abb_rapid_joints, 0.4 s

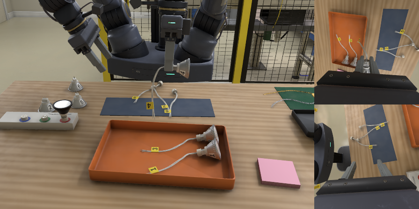R joints -7 39 -1 74 10 79 95, 513 -95 121, -21 47 -86, 98 6 -20, 64. L joints -12 46 11 52 -29 80 -59, 631 117 171, 17 -2 -99, -97 -16 -16, 16. Torso joints 408. Camera 1336 219 450, -86 -16 -48, -18 98 0
T_ROB_R: MoveAbsJ [-6.7,38.7,-0.6,73.6,10.0,79.0,94.8], vmax, fine, tool0;
T_ROB_R: g_MoveTo 64.1;
T_ROB_L: MoveAbsJ [-11.6,46.5,10.7,51.6,-29.3,80.1,-59.4], vmax, fine, tool0;
T_ROB_L: g_MoveTo 16.2;
Set_torso [408.0];

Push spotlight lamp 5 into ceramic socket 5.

T_ROB_R: MoveAbsJ [-12.2,41.0,-8.0,70.1,1.5,76.2,106.8], vmax, fine, tool0;
T_ROB_L: MoveAbsJ [-12.2,57.2,8.1,34.0,-34.0,86.6,-69.2], vmax, fine, tool0;
T_ROB_L: g_MoveTo 0.2;
